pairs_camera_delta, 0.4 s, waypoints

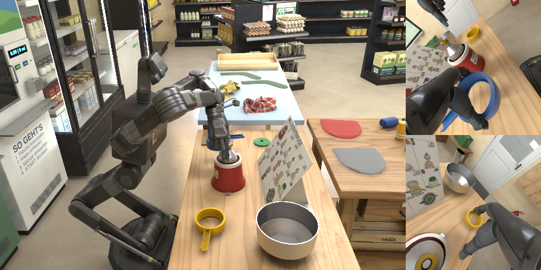R 79 66 1338, 4 88 47, 20 45 -87, 96, tips 15 -12 123, 24 106 124, 7 106 126, -10 40 66, -22 39 60. L 76 24 1663, 4 88 47, -12 -46 88, 96, tips 15 20 119, 21 -114 119, 4 -113 122, -12 -109 121, -28 -104 102. Base. Camera 922, -4 -88 -47

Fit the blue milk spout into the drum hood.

R: position x=-11 y=+41 z=-19 rotation rx=-0.7 ry=-14.7 rz=-7.6 thumb thumb_x=+0 thumb_y=+0 thumb_z=+1 index index_x=+0 index_y=+0 index_z=+0 middle middle_x=+0 middle_y=+0 middle_z=+0 ring ring_x=+0 ring_y=+1 ring_z=-1 little little_x=+0 little_y=+0 little_z=+0 | L: position x=+7 y=-30 z=-74 rotation rx=-0.7 ry=-15.4 rz=-8.0 thumb thumb_x=-2 thumb_y=-5 thumb_z=+1 index index_x=+0 index_y=+4 index_z=+2 middle middle_x=+0 middle_y=+6 middle_z=+1 ring ring_x=+0 ring_y=+2 ring_z=+0 little little_x=+0 little_y=-2 little_z=-1 | base forward=+0 left=+0 turn_left=+0.0
